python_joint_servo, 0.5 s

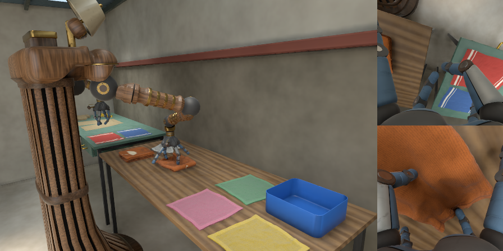R joints 26 75 -112 98 72 -72 -8, 601 -25 23, -1 -2 -100, 6 100 -2, 135, tips 0 -79 178, 146 0 157, 0 75 179, -146 0 157. L joints 105 108 -111 120 96 -63 -23, 383 639 239, 0 0 -100, -83 56 0, 16, tips 0 18 179, 146 0 157, 0 -18 179, -146 0 158. Torso joints 382. Base. Camera -379 -1419 649, 62 75 -22, 77 -64 -4
right.servo_j([0.447, 1.315, -1.952, 1.709, 1.248, -1.258, -0.144])
right.gripper.move(0.135)
right.move_thumb(0.000, -0.079, 0.178)
right.move_index(0.146, 0.000, 0.157)
right.move_middle(0.000, 0.075, 0.179)
right.move_ring(-0.146, 0.000, 0.157)
left.servo_j([1.826, 1.891, -1.942, 2.098, 1.683, -1.092, -0.405])
left.gripper.move(0.016)
left.move_thumb(0.000, 0.018, 0.179)
left.move_index(0.146, 0.000, 0.157)
left.move_middle(0.000, -0.018, 0.179)
left.move_ring(-0.146, 0.000, 0.158)
torso.move(0.382)
base.move(0.000, 0.000, 0.000)

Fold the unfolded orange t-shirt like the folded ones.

right.servo_j([0.442, 1.313, -1.950, 1.705, 1.249, -1.259, -0.143])
right.gripper.move(0.134)
right.move_thumb(0.000, -0.078, 0.179)
left.move_ring(-0.146, 0.000, 0.157)
